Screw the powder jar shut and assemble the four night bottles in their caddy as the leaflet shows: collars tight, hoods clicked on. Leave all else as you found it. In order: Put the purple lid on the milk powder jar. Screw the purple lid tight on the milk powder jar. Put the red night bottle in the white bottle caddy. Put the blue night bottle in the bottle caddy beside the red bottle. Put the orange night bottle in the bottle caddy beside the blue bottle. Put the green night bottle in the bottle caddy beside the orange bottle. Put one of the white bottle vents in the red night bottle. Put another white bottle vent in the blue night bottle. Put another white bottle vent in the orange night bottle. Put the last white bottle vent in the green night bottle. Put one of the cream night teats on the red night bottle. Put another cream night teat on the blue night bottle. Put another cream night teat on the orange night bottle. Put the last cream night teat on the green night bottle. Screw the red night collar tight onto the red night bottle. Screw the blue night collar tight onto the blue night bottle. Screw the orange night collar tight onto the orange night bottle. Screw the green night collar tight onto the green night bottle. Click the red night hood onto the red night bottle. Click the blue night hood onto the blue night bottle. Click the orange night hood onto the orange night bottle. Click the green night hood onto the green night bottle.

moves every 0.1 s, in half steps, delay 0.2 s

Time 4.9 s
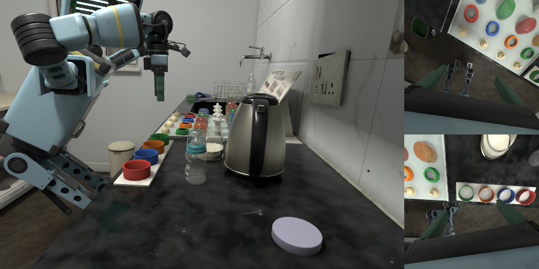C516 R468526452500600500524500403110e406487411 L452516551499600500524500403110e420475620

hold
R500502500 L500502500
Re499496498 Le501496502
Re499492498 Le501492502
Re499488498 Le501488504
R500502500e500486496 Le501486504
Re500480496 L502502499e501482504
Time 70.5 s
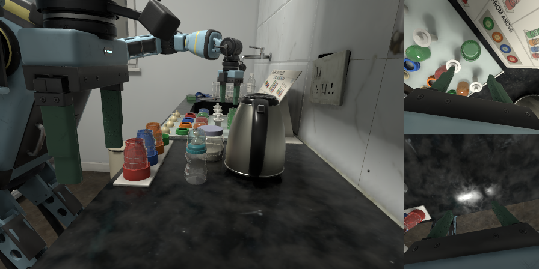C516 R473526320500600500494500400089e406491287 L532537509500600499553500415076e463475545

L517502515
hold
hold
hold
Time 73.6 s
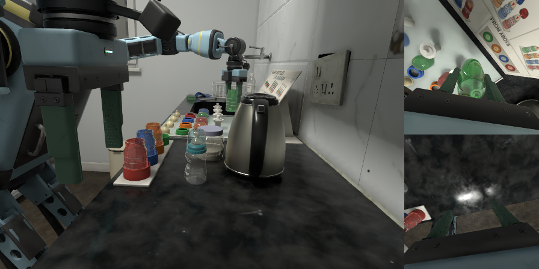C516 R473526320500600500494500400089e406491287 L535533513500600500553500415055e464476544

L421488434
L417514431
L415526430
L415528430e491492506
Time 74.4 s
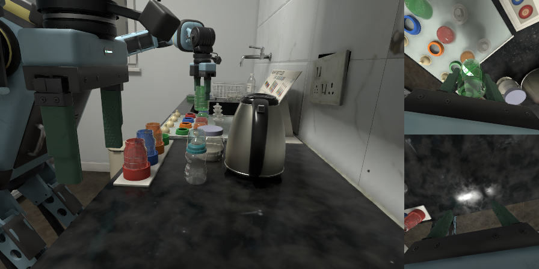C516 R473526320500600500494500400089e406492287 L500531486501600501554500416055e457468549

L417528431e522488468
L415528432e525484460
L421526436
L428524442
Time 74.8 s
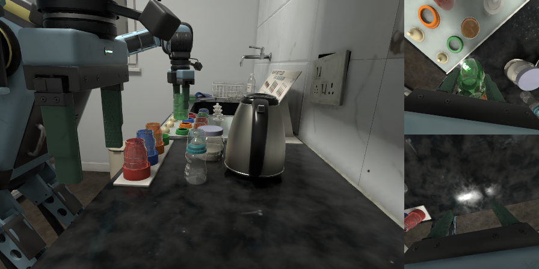C516 R473526320500600500494500400089e406492287 L482537471501600501554500416055e460466545

L444518455
L462512470
L481506484
L494502496498500501500
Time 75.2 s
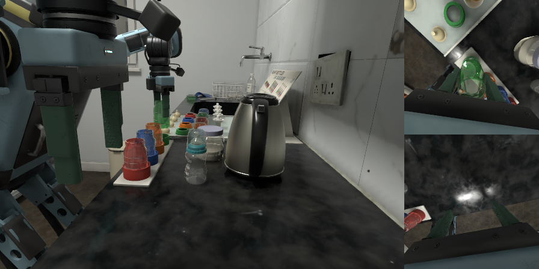C516 R473526320500600500494500400089e406492287 L468542460501600501554500416055e466464534

hold
hold
L502516499
L502532499e509512490
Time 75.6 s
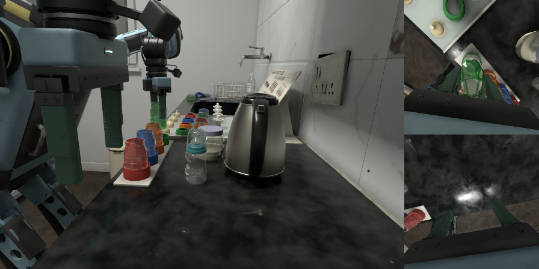C516 R473526320500600500494500400089e406492287 L466542458500600500554500416055e468465533

L502540499e511516489
L502540499e512520491
L500534500e509518496
L500526500e507512495
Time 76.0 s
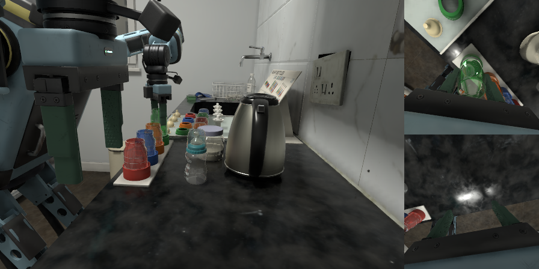C516 R473526320500600500494500400089e406492287 L467549458500600500554500416055e469467531

L500522500
L500516500
L500508500
hold
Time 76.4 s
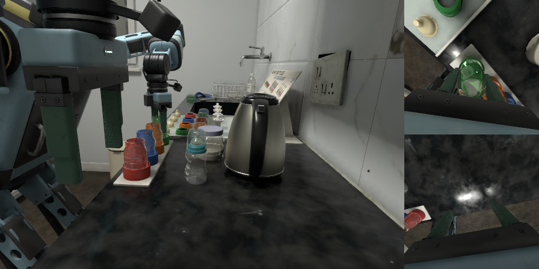C516 R473526320500600500494500400089e406491287 L467555458500600500554500416055e471470530

L500500500
hold
hold
L500502500501500502500
L500504500
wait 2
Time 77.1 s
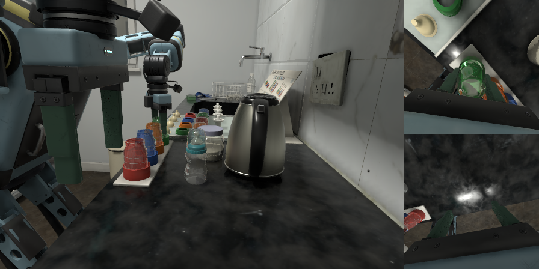C516 R473526320500600500494500400089e406491287 L467556458500600500554500416055e471471530

L500500500
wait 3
L500500500500500500511
hold
hold
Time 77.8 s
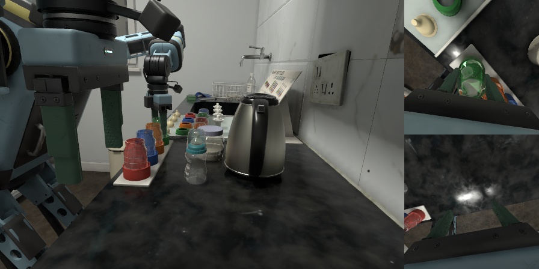C516 R473526320500600500494500400089e406491287 L467556458500600500554500416055e471471530

hold
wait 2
L500480500
L500454500
L500428500
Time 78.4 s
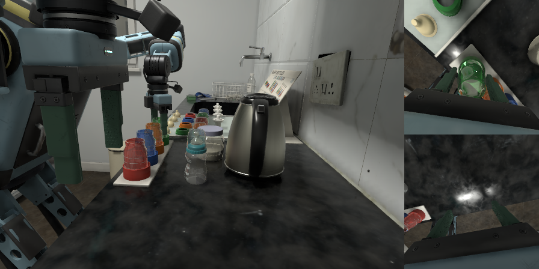C516 R473526320500600500494500400089e406491287 L467556458500600500554500416066e471471530

L504414505500500500469e472454517
L532426522
L565450541
L587476552500500500500
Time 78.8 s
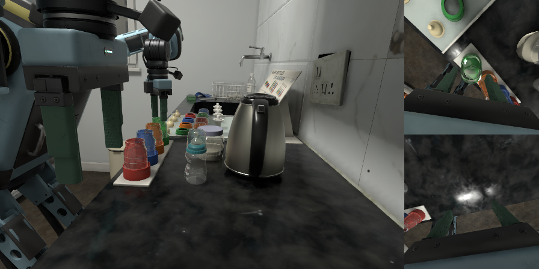C516 R473526320500600500494500400089e406491287 L467542459500600500554500416056e467464533

L595494555
L595506557e489518526
L594508558e492514518
L595506557e498516511
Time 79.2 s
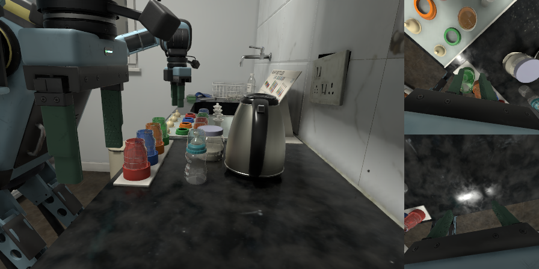C516 R473526320500600500494500400089e406491287 L484535469500600499553500415035e462466542

L595508557e504520505
L588510556e507514497
L579508549e510516494
L561504536e510510492
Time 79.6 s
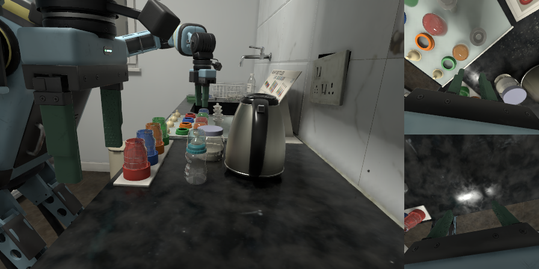C516 R473526320500600500494500400089e406491287 L505536481499600499553500415035e462470545

L542506524
L521502511
hold
hold
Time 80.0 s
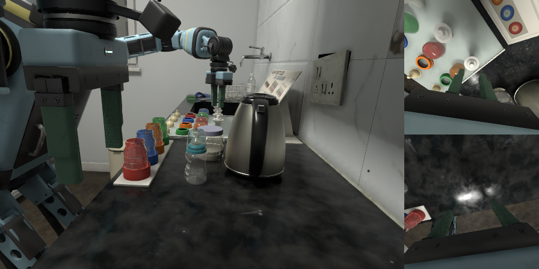C516 R473526320500600500494500400089e406492287 L519538490499600499553500415035e463472543

hold
hold
L500514500
L499530503
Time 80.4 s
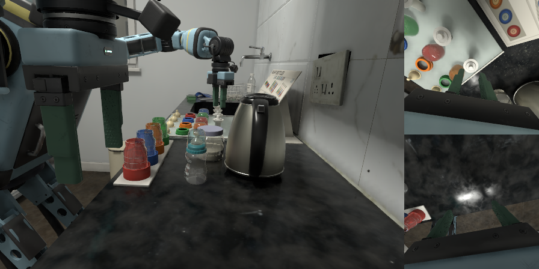C516 R473526320500600500494500400089e406492287 L519538490500600500553500415035e464472543

L499540503
L499538503502500499500
L498534501
L499524498
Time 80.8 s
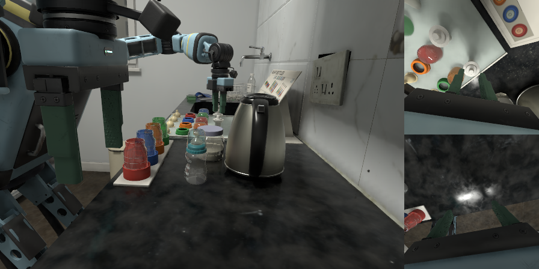C516 R473526320500600500494500400089e406492287 L519544490500600500553500415035e464475543

L500514500
hold
L500500500
L499500498500500500466
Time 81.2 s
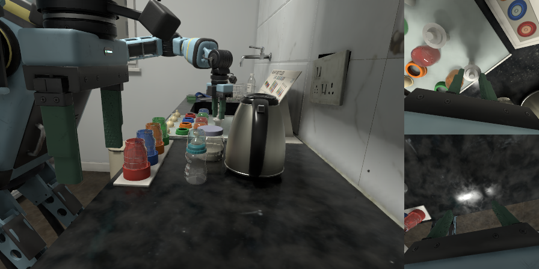C516 R473526320500600500494500400089e406492287 L519549490500600501553500415035e465477543

hold
hold
hold
hold
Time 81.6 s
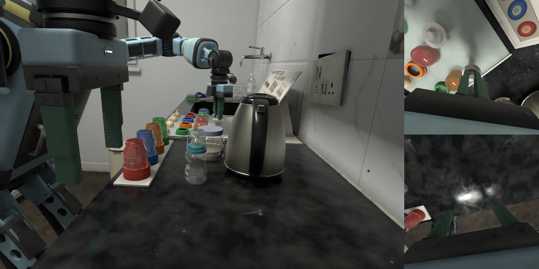C516 R473526320500600500494500400089e406492287 L519549490500600501553500415012e465477543

hold
L500478500
L500456500
L500432500
L497420497e489460498
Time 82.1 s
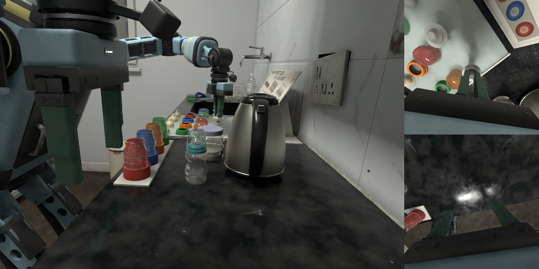C516 R474526320500600500494500400089e406492287 L519546490500600500553500415012e465476543

L485422474
L471436447
L456458427
L450476416498500501500
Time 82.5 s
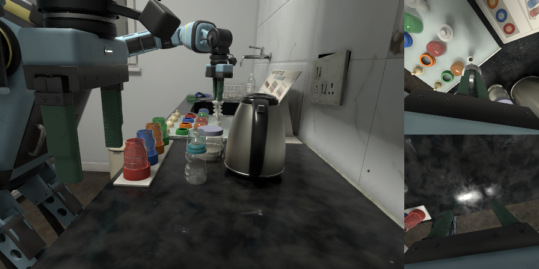C516 R473526320500600500494500400089e406492287 L517530486500600500553500415012e463469543

L448486411e514474460
L450490410
L449492408
L448492411
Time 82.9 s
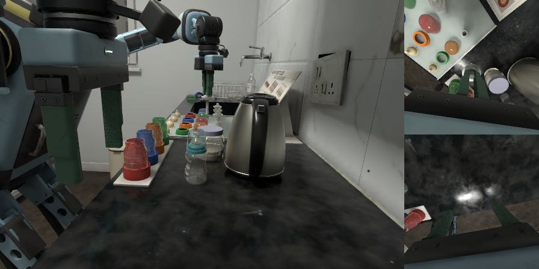C516 R473526320500600500494500400089e406492287 L506524468500600500553500415012e465463536

L448490411
L448490411e513474435
L448492411
L448492411
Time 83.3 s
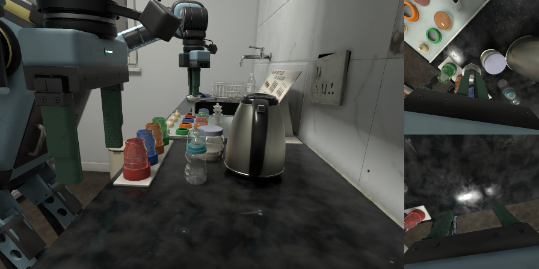C516 R473526320500600500494500400089e406492287 L494522448500600500553500415012e470459523

L449492408
L450492410
L448492411e498482419
L448492411e493482417
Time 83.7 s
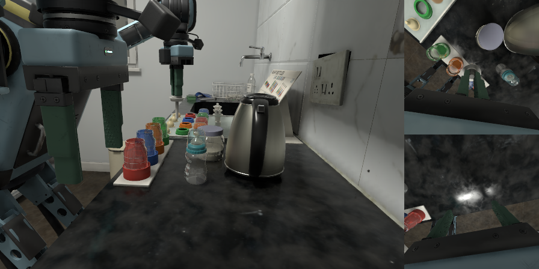C516 R473526320500600500494500400089e406491287 L483521428500600500553500415012e472455507

L448492411e490488414
L449496413e488496414
L453504418e486500420
L459512428e488506430
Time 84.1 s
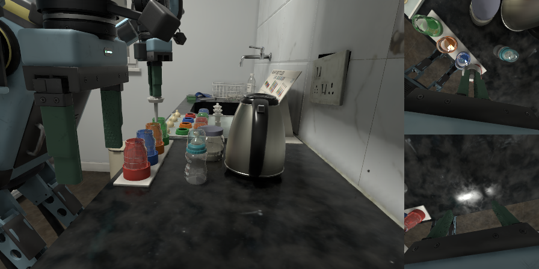C516 R473526320500600500494500400089e406491287 L471519409500600501553500416012e471451488

L472520451e491508450
L485524472
L494516490
hold
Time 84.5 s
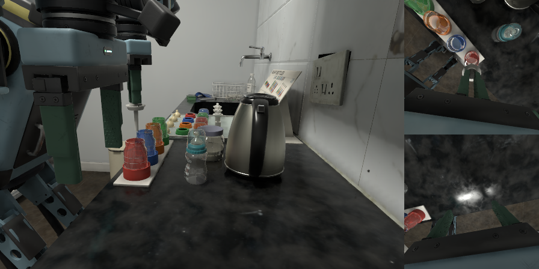C516 R473526320500600500494500400089e406491287 L464522395501600501553500415012e468452472

hold
L500500500
L500504500
L500522500
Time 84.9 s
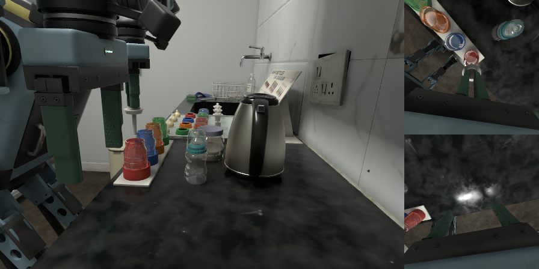C516 R473526320500600500494500400089e406491287 L463523395501600500553500415012e468453471

L499542503
L501558502e521542498
L502562499e525554497
L500552500e516538496
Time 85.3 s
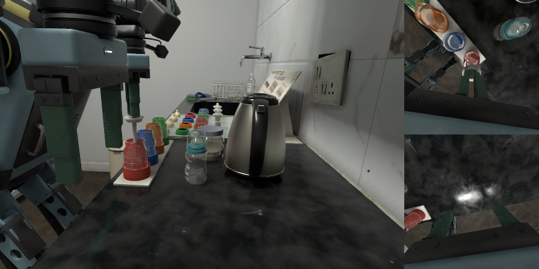C516 R473526320500600500494500400089e406491287 L463530395501600500553500415012e469455470

L500538500e507520495
L500528500e502510495
L500522500
L500512500
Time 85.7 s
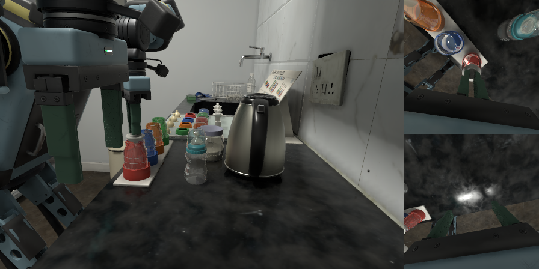C516 R473526320500600500494500400089e406491287 L463540395500600500553500415012e473464469

hold
hold
L500500500
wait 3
L500500500500500500511
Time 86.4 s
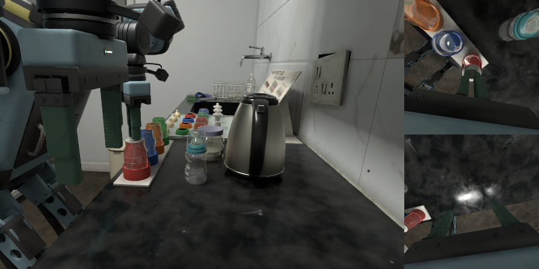C516 R473526320500600500494500400089e406491287 L463542395501600500553500415012e473464469

hold
hold
hold
hold
hold
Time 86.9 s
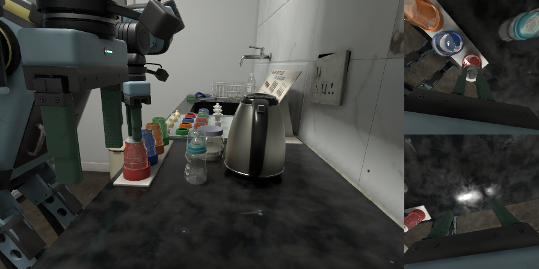C516 R473526320500600500494500400089e406491287 L463542395501600500553500415023e473464469

L500480500
L502462506501500502512
L516456535
L532460565
L541476587
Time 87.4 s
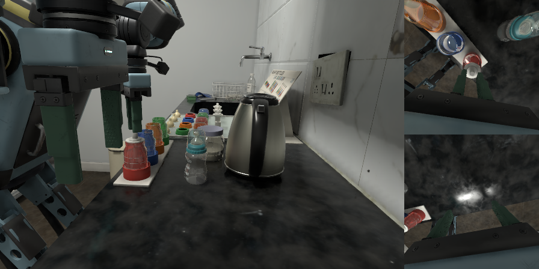C516 R473526320500600500494500400089e406491287 L464537396500600500553500415031e472463470

L545492598e511490599
L546502602500500500500e506496603
L547504600e503506600
L547508600e497510598
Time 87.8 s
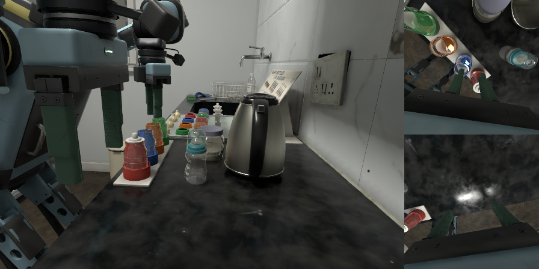C516 R473526320500600500494500400089e406491287 L473532416500600500553500415035e475460488

L547506600e490506594
L546506600
L546504600
L547506600
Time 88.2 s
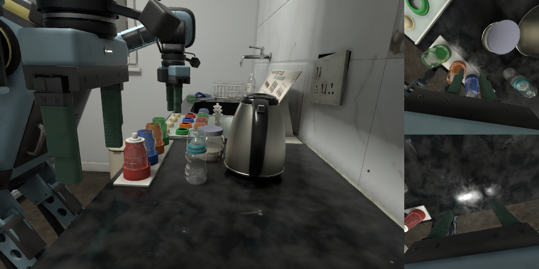C516 R473526320500600500494500400089e406491287 L483534438500600500553500415035e474461510

L547506600
L547506600e469516574
L546506602502500499500e466512567
L547504600e466518562
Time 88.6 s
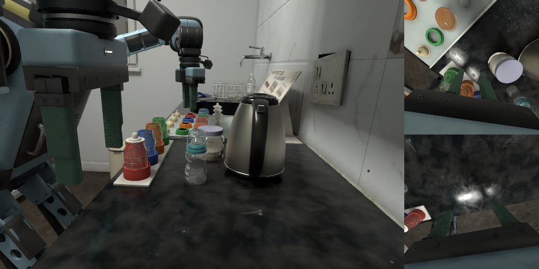C516 R473526320500600500494500400089e406491287 L494535459499600500553500415035e469466530

L547504600e466516556
L547506600
L547506600
L546508600
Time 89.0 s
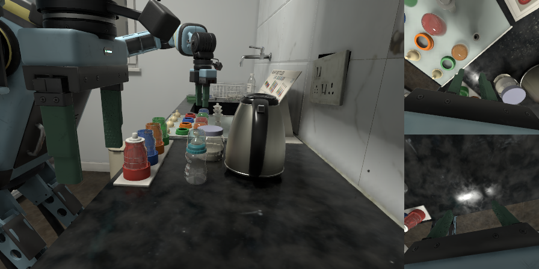C516 R473526320500600500494500400089e406491287 L504536482500600500553500415035e462469544

L546506600
L545504594e479508523
L540504585
L529502564
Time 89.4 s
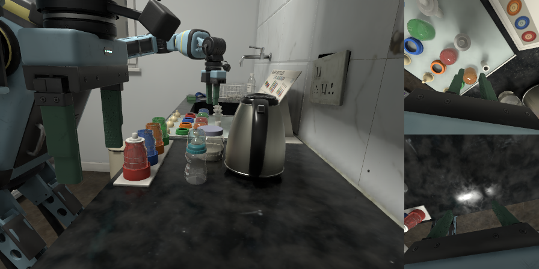C516 R473526320500600500494500400089e406491287 L514537503499600499553500415035e456474553

L519504544
L512500521
L504500505
hold
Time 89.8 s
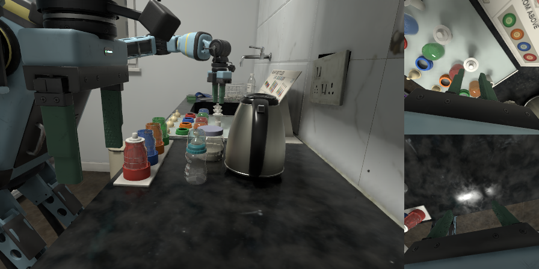C516 R473526320500600500494500400089e406491287 L520538516499600499553500415035e454476555

hold
L500516500
L498530501
L498538501
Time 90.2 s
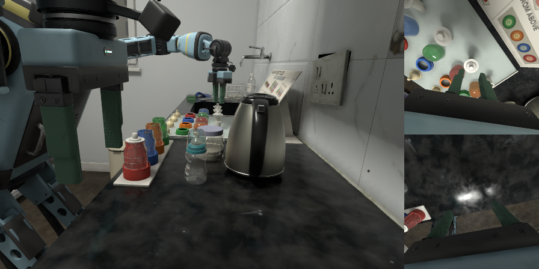C516 R473526320500600500494500400089e406491287 L521538516500600500553500415035e454476555

L500536500
L500532500
L500524500
L500514500
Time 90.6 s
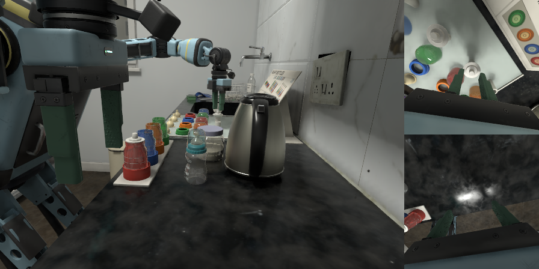C516 R473526320500600500494500400089e406491287 L520546516499600500553500415035e454479556

hold
hold
L500500500502500499466
hold
hold
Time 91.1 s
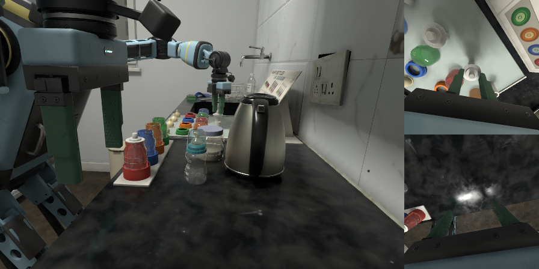C516 R473526320500600500494500400089e406491287 L520549516500600500553500415035e455480556

hold
hold
hold
hold
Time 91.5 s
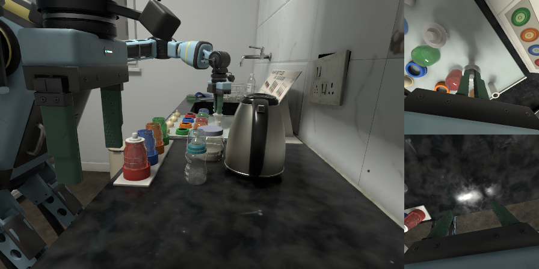C516 R473526320500600500494500400089e406491287 L520549516500600501553501415012e455480555

hold
L500478500
L500454500
L498430501e491468499
L496416495
L483420468
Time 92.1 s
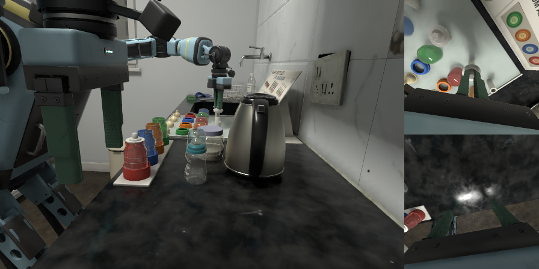C516 R473526320500600500494500400089e406491287 L520542516500600501553501415012e454478556

L468438440
L456462421500500500500
L451478412
L449488408e513476478
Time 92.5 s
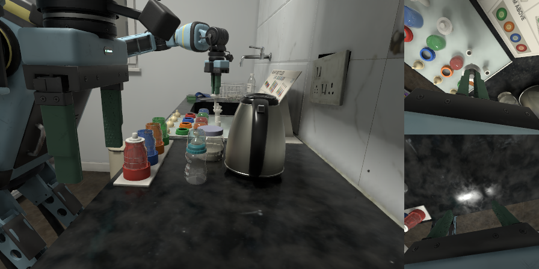C516 R473526320500600500494500400089e406492287 L515526507500600501553501415012e453471554

L450490406498500501500e518472469
L448492405e521476466
L448494406e523476461
L448492406
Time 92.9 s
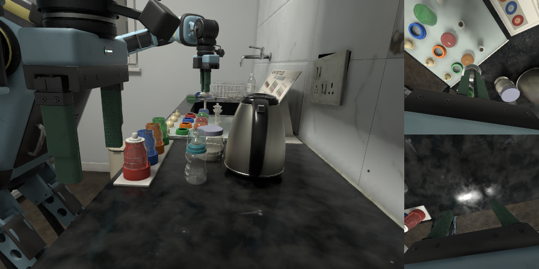C516 R473526320500600500494500400089e406491287 L504524487500600501553500415012e456466549

L448492406
L448492406
L451492407e527474436
L449492408e522470431
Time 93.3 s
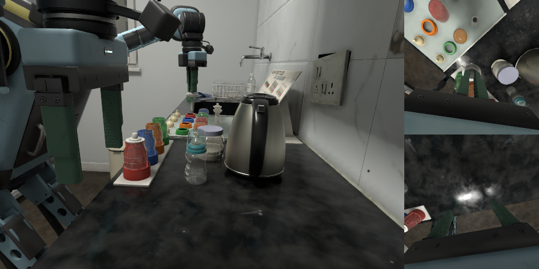C516 R473526320500600500494500400089e406491287 L493522467501600501553500415012e462461539

L448492406498500501500e521474427
L448492406e519476422
L451492407e517478416
L448492406e513480413
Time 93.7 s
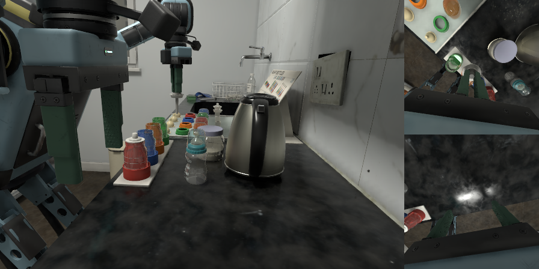C516 R473526320500600500494500400089e406492287 L481520446500600501554500416012e467455524

L449496408e508484411
L453504413e505490414
L458512424e502494422
L471520447e502502445
